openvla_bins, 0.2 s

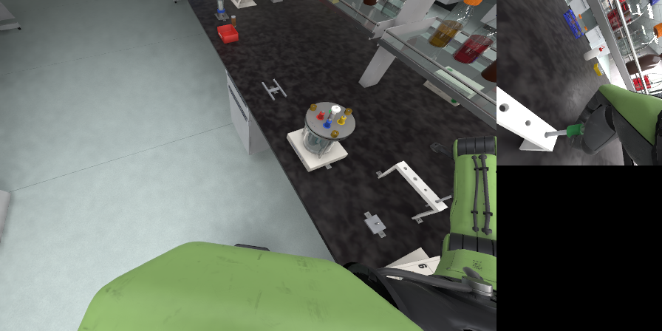R 691 89 602, 10 81 58, 97 -20 11, 6, tips 15 30 124, 16 59 125, 6 44 66, -10 42 58. Base. Camera 1589, 0 -49 -87

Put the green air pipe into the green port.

128 114 103 128 134 139 0 128 128 128 128 128 128 128 128 127 128 128 128 128 128 128
